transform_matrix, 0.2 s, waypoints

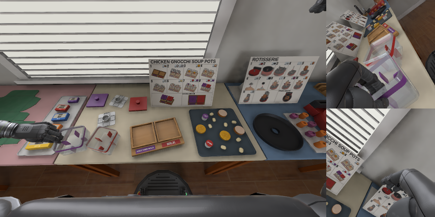R 389 -390 531, 0 0 -100, 100 0 0, 96, tips 15 -12 123, 21 106 124, 4 106 125, -13 107 122, -28 104 102. L 286 503 82, 4 -24 -97, -18 95 -24, 0, tips 15 -42 123, 22 -54 125, 6 -53 125, -10 -40 63, -21 -39 57. Base. Head -1 50. Camera 84 1 587, 62 -1 -79, -1 -100 0
right matrix: -0.001 1.000 -0.001 0.389 1.000 0.001 -0.003 -0.390 -0.003 -0.001 -1.000 0.531; gripper: 0.096; thumb: 0.015 -0.012 0.123; index: 0.021 0.106 0.124; middle: 0.004 0.106 0.125; ring: -0.013 0.107 0.122; little: -0.028 0.104 0.102
left matrix: -0.984 -0.175 0.044 0.286 -0.181 0.954 -0.239 0.503 0.000 -0.243 -0.970 0.082; gripper: 0.000; thumb: 0.015 -0.042 0.123; index: 0.022 -0.054 0.125; middle: 0.006 -0.053 0.125; ring: -0.010 -0.040 0.063; little: -0.021 -0.039 0.057
base: 0.000 0.000 0.000
head: -0.010 0.873

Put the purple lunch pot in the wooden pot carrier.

right matrix: -0.001 1.000 -0.001 0.389 1.000 0.001 -0.002 -0.390 -0.002 -0.001 -1.000 0.531
left matrix: -0.982 -0.188 0.030 0.286 -0.189 0.952 -0.239 0.501 0.017 -0.240 -0.971 0.130; thumb: 0.019 -0.073 0.107; index: 0.019 -0.035 0.116; middle: 0.004 -0.036 0.115; ring: -0.010 -0.040 0.061; little: -0.020 -0.040 0.055
